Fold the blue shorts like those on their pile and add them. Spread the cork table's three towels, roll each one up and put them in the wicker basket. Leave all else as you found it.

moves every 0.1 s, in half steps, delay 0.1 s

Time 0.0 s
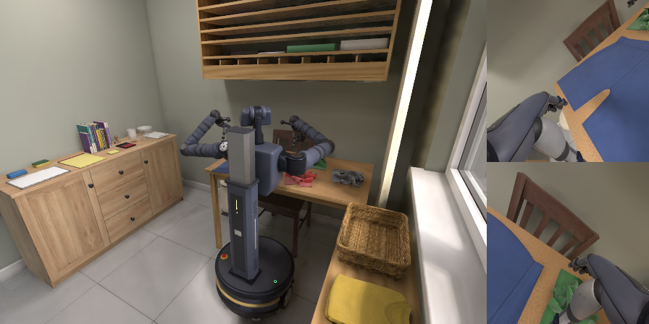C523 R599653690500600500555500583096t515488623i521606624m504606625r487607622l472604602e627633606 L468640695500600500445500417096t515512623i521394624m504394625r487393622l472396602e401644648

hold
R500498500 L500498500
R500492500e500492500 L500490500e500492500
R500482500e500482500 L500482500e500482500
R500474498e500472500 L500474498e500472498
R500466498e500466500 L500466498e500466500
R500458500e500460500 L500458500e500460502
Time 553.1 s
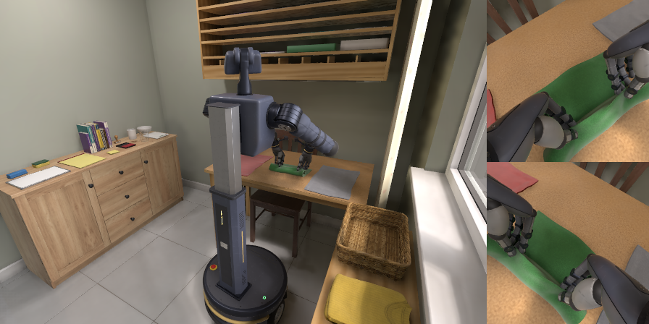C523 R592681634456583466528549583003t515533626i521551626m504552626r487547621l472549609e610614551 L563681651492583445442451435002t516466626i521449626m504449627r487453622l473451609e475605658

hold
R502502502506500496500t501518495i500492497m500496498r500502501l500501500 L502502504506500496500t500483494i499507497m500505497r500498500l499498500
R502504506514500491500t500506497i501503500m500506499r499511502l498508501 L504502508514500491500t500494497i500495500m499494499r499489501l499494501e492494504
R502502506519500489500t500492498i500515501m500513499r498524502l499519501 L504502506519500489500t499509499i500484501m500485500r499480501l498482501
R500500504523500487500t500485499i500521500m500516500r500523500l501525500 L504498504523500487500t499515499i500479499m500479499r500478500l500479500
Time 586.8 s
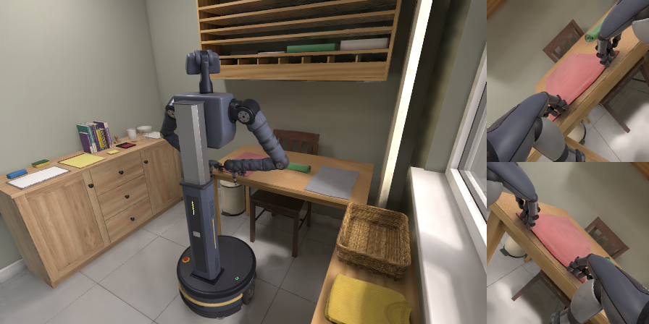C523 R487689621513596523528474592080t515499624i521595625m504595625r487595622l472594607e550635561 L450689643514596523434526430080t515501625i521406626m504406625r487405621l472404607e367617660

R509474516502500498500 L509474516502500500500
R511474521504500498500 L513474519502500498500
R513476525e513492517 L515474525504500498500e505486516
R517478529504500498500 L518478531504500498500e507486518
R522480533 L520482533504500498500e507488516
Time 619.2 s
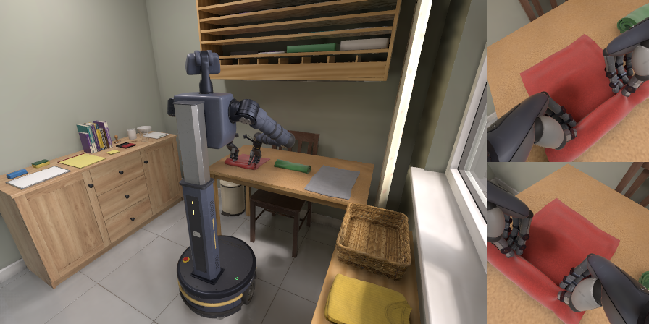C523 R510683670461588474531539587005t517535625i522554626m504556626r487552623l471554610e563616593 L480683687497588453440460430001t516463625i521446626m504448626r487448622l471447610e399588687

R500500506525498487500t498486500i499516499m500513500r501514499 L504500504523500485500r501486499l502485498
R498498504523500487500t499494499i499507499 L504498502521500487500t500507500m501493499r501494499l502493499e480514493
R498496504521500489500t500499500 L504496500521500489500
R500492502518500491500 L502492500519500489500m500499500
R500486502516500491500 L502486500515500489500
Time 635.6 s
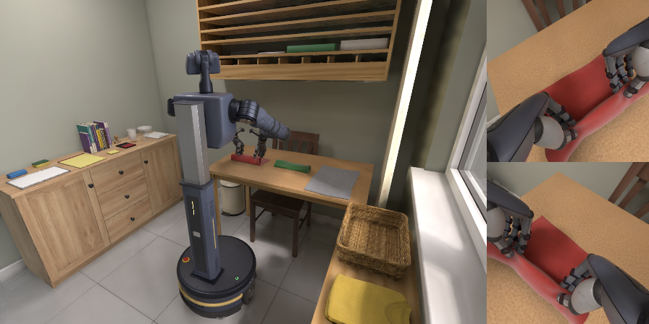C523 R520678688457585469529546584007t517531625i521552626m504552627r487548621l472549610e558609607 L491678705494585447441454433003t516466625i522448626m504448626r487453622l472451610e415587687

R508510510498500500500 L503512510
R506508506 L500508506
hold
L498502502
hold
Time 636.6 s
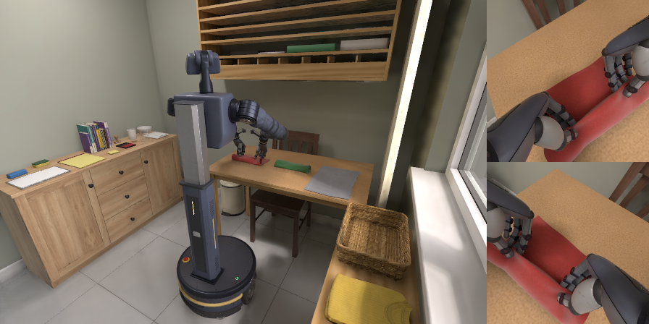C523 R522681691458586470529544585010t517531625i521556627m503556627r487553622l471555610e556609609 L493681708494585448441455433005t516465625i521445626m504445625r487447622l471446610e418590685

R502502506525500487500t498488500i500516499m501513499r501513499l502511499 L504502504523500487500t500514500m500487500r502491499
R500500506523500487500t499495500i500507499m500507500r501506499l502506499 L504502504523500487500t500506500m500494500r502494499e486476507
R500500504521500487500t500499500i500502499 L504500504523500487500l501498499
R500498504521500489500l500502499 L504498502521500487500i501500500
R500492502520500491500 L502492500517500489500e474504501
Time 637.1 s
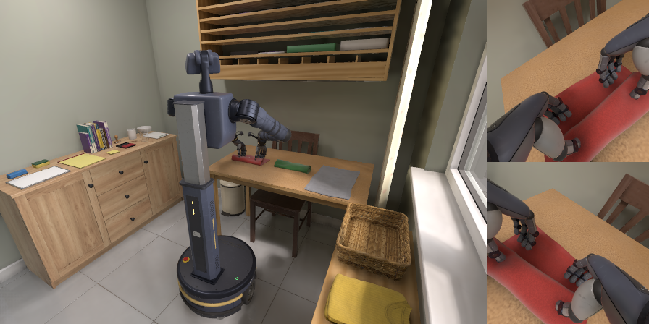C523 R523682693470595489533521592042t515518625i521575626m504575626r488574622l473576610e559610603 L494682710505595469437479425041t515481624i520425625m504426625r488426621l472424609e414584687

R498486502518500491500t500501500 L500486498515500489500t500499500e464512500
R496480498512500493500m500499500 L500482496512500491500
R496478494508500496500 L498478492508500496500
R491478488 L493478486504500498500
R489480481504500498500 L491480480504500498500
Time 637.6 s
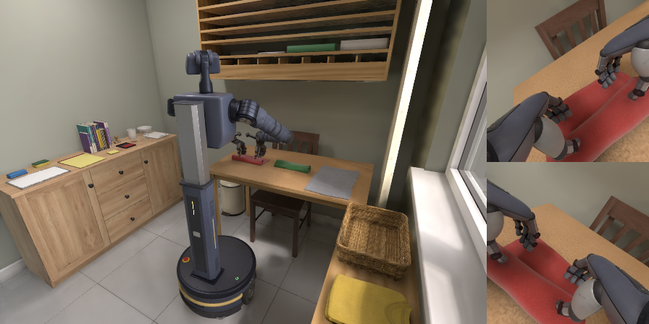C523 R523678694477597502534506594040t515519625i521575626m504574626r488575622l472577609e562612599 L494678710513597481436494424040t515480624i521425625m504426625r488425621l473423609e406585688

R491486484 L491486486
hold
hold
R500502500
L500500498
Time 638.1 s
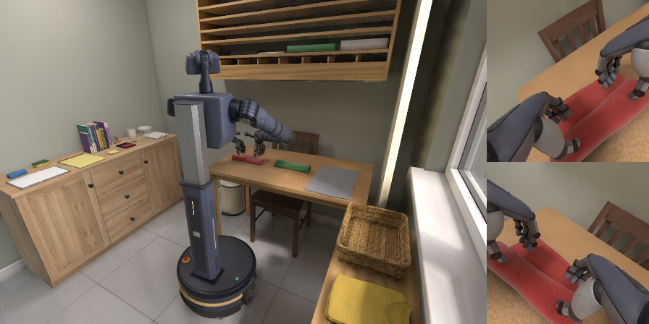C523 R521675691478597504534504594040t515519625i521575626m504574626r488575622l472577609e563612597 L493675707514597483436496424040t515480624i521425625m504426625r488425621l473423609e402585688

R498500496 L498500496 B501500500
R496500492 L496500492 B503500500
R495500488 L495500488 B506500500
R495500486 L493500486 B508500500
R493500482e508498492 L491502482 B510500500
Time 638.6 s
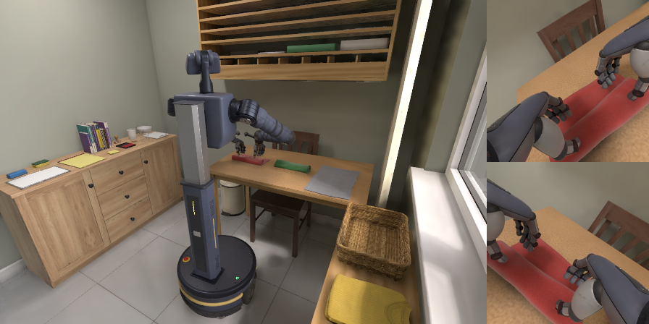C523 R521675691478597504534504594040t515519625i521575626m504574626r488575622l472577609e564612597 L493675707514598483435496424040t515480624i521425625m504426625r488425621l473423609e402586689

R489500479 L489500479 B512500500
R487500475 L489500475 B514500500
R487500473 L489500475 B515500500
R489500473 L487500473e486500499 B515500500
R489500475 L489500473 B515500500
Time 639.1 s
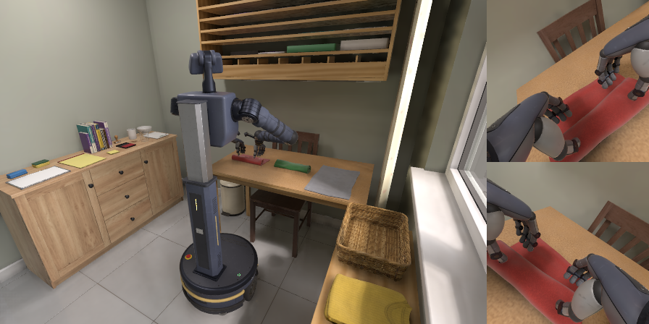C523 R521675691478597504534504594040t515519625i521575626m504574626r488575622l472577609e569613599 L493675707514598483436496424040t515480624i521425625m504426625r488425621l473423609e400587694

R487500475 L489500473 B515500500
R487500475 L487500475 B514500500
R489500477 L489500479 B512500500
R491500480 L491500480 B510500500
R493500484 L493500482 B508500500
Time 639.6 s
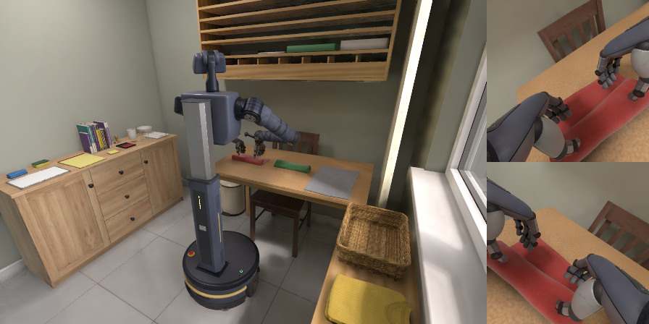C523 R521675691478597504534504594040t515519625i521575626m504574626r488575622l472577609e573614602 L493675707514597483436496424040t515480624i521425625m504426625r488425621l473423609e399589700

R495500488 L495500488 B506500500
L496500494 B504500500
R498500496 L498498498
hold
hold
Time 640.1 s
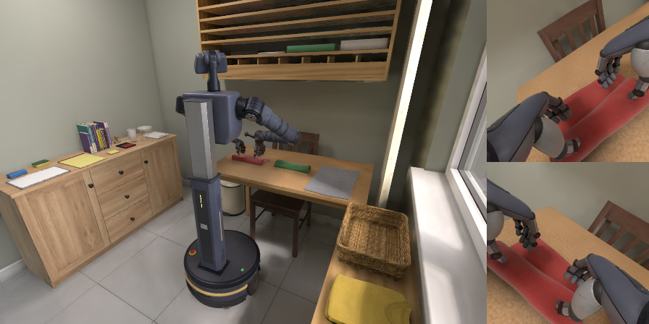C523 R521675691478597504534504594040t515519625i521575626m504574626r488575622l472577609e574615603 L493675707514597482436495424040t515480624i521425625m504426625r488425621l473423609e399589702

R500498500
hold
hold
hold
R491498484510500494500t500502500i500498500m500499500r500498500l500498500 L491498484510500494500t500498500i500502500m500502500r500502500l500502500
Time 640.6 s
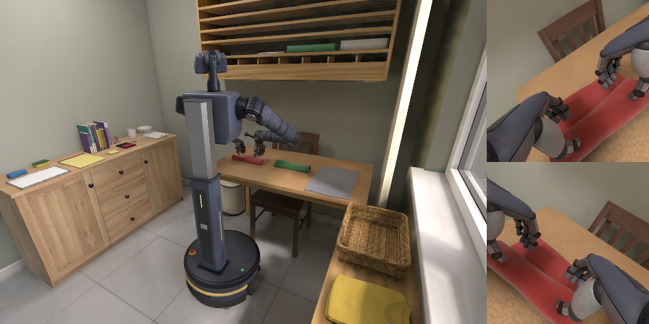C523 R521675691478597504534504594040t515519625i521575626m504574626r488575622l472577609e574615603 L493675707514597482436495424040t515480624i521425625m504426625r488425621l473423609e399589702

R484496469521500487500t500505499m500498499 L484496469521500487500t500496500
R480500461527500485500t500501500i500499500m500499500 L482500463527498485500t500499500m500501500
R478508465527500485500i500499500 L484506467527498485500
R483522471527500485500 L487522473527500483500
R487534479527500485500 L489534481527500483500e476558461
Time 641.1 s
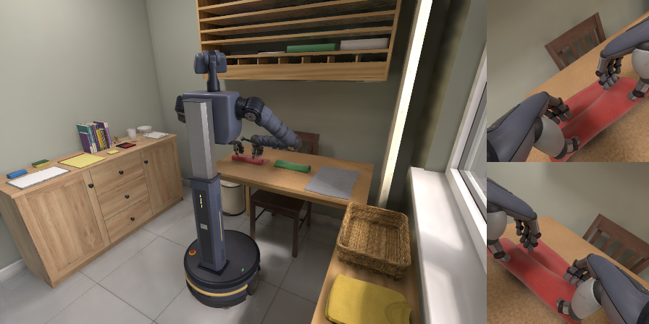C523 R518675684488597521533484593037t515521624i521573626m504573626r488573622l472575609e573621595 L490675701524597500437516424036t515478624i521427625m504427625r488427621l473425609e390599697

R491538484525500485500 L491538486527500485500e486552465
R496532492525500487500 L496534492523500485500
R498524498519500489500e481518487 L500526496517500489500
R500518500512500493500 L502518500514500493500
R500510502506500498500
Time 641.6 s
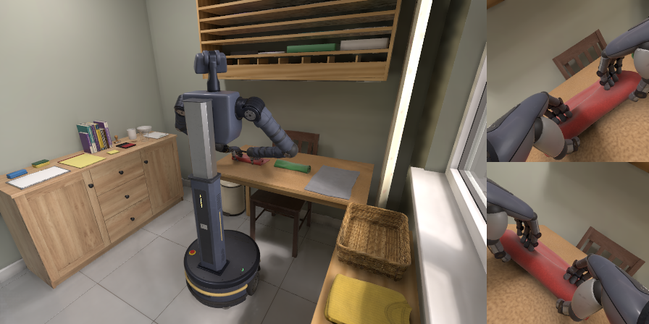C523 R516683682500591543530459586037t515521625i521572626m504573626r488573622l472575609e566629587 L489683699537591521440540431037t515479624i521427625m504427625r488427621l473425609e387612688

R500504500
hold
hold
R502502502510500494500t500505500i500495500m500495500r500495500l500495500 L500502502510500494500t500496500i500504500m500505500r500503500l500505500
R504504506521500487500m500494500l500494500 L500502506521500487500i500505500r500504500
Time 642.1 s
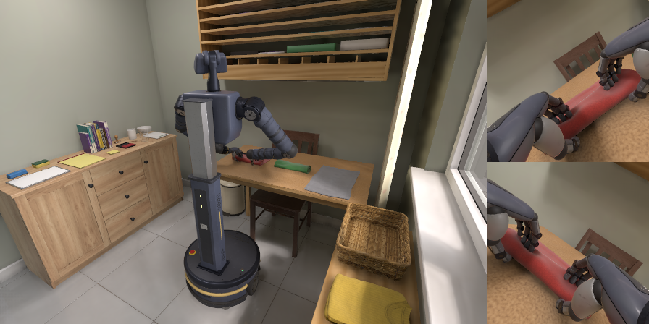C523 R516684682502589546529456585036t515521625i521572626m504573626r488573622l472575609e566629586 L489684699538589525441544432036t515479624i521427625m504428625r488427621l473425609e387614687

R504504504523500487500t500505500i500494500m500494500r500494500l500494500 L500504504523500487500t500496500i500505500m500505500r500504500l500505500
R504502504517500489500t500505500i500494500m500494500r500494500l500495500 L502502504517500489500t500496500i500505500m500505500r499504500l500505500
R506498506500500500500t500505500i500494500m500494500r500494500l500495500 L502498506500500500500t500496500i500505500m500505500r499504500l500505500
R506494506483500511500t500505500i500494500m500494500r500494500l500495500 L503494510483500511500t500496500i500505500m500506500r500504500l500505500
R508490508475500515500t500505500i500494500m500494500r500494500l500495500e525478519 L503492512475500515500t499495500i500506500m500506500r500504500l500505500e504466530
